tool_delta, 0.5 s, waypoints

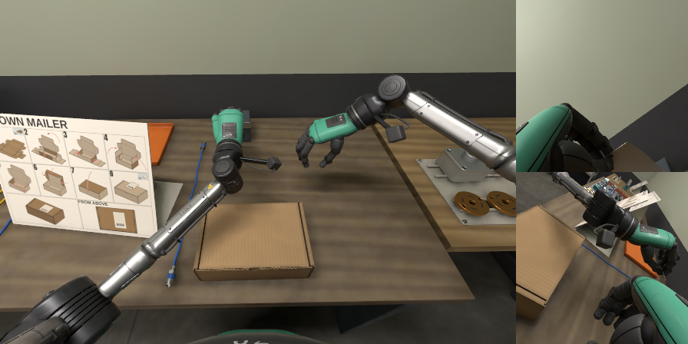R 145 396 395, -9 100 0, -99 -9 7, 26, tips 15 26 124, 21 67 125, 4 68 125, -13 68 121, -27 70 109. L -60 365 525, -5 54 84, 3 84 -54, 0, tips 15 -41 124, 21 -52 125, 3 -52 125, -12 -48 121, -28 -50 110. Base. Head 0 46. Camera 551, 0 74 67, 100 0 0

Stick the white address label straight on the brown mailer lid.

R500500500500500500501t500500500i500500500m500499500r500500500l500500500 L560606346517502501501t501492497i499506497m500503499r500500500l500500500 B500500500
